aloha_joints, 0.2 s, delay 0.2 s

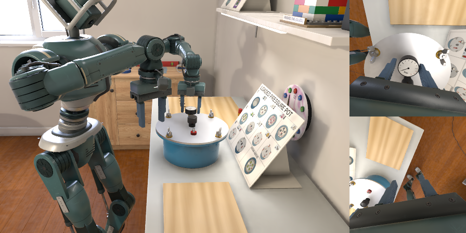R joints 103 46 -85 102 -77 102 88, 444 -202 294, 0 0 -100, -51 -86 0, 58. L joints 97 50 -99 110 -86 86 162, 429 207 174, 0 0 -100, 98 21 0, 59. Torso joints 465. Base. Camera 787 -902 635, -33 86 -39, 93 37 1
[1.698, 0.880, -1.722, 1.928, -1.510, 1.493, 2.823, 0.53, 1.805, 0.809, -1.485, 1.785, -1.350, 1.783, 1.539, 0.52, 0.465, 0.000, 0.000, 0.000]

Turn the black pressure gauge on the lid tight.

[1.696, 0.878, -1.721, 1.926, -1.511, 1.494, 2.872, 0.40, 1.805, 0.808, -1.485, 1.785, -1.351, 1.783, 1.539, 0.52, 0.465, 0.000, 0.000, 0.000]
